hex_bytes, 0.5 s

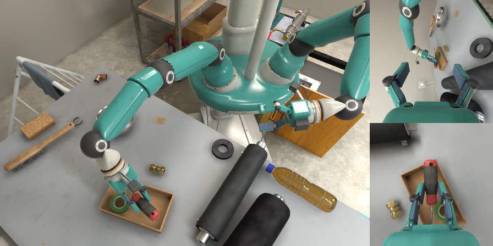R -132 734 227, 41 83 -37, -66 -1 -75, 31. L 218 585 424, -97 26 1, 26 96 8, 96. Camera 814, 0 82 57, 100 0 0

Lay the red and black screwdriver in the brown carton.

75080894A7B57FE87EFFF800800800800800800001
